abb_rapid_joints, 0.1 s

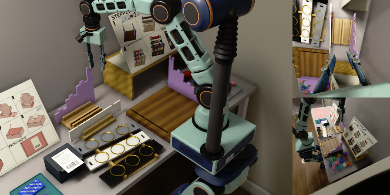R joints -15 30 -1 76 0 74 83, 567 139 267, -1 0 -100, 93 37 -1, 45. Torso joints 344. Base. Camera -635 1023 1206, 56 -56 -61, -71 -70 -1
MoveAbsJ [-15.0,30.4,-0.7,75.9,0.3,74.2,82.9], vmax, fine, tool0;
g_MoveTo 45.0;
Set_torso [344.4];
Set_base [0.0,0.0,0.0];

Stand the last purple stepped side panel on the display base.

MoveAbsJ [-19.0,37.2,-2.0,65.7,1.2,77.2,94.2], vmax, fine, tool0;
Set_base [-0.1,0.0,0.0];
